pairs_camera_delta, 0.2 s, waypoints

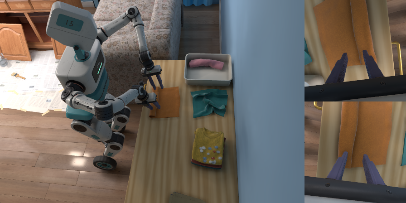R 19 39 1769, 41 40 82, 91 -13 -39, 44. L 42 -98 1871, 34 74 58, -91 11 39, 44. Base. Camera 1493, -11 -60 -79

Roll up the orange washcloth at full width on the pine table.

R: position x=-21 y=-1 z=+6 rotation rx=-0.5 ry=+4.7 rz=-3.4 grip=-3 | L: position x=-21 y=+2 z=+4 rotation rx=-1.2 ry=+4.8 rz=-3.4 grip=-3 | base forward=+1 left=+0 turn_left=+0.0
